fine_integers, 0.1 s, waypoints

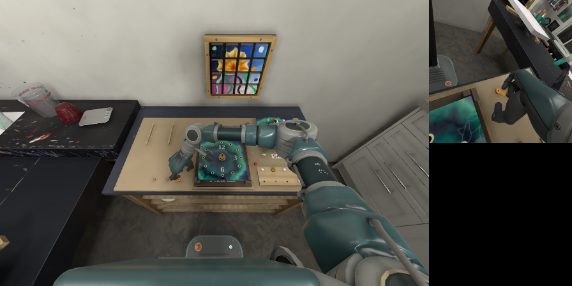R 392 137 851, 0 1 -100, -63 78 1, 20, tips 16 22 107, 17 72 107, 6 44 74, -10 41 66, -22 40 59. Base. Head 0 54. Camera 127 -1 1453, 59 0 -81, 0 -100 0
39173,13703,85067,-10504,29583,99,2018,1640,2245,10674,1680,7158,10736,640,4367,7408,-994,4074,6580,-2187,3964,5903,0,0,0,-14,9410

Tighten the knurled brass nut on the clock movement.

40314,11354,86009,-12486,28835,133,1993,1636,2254,10673,1602,7187,10712,570,4389,7384,-995,3982,6612,-2109,3978,5800,4,5,-1,-5,9412
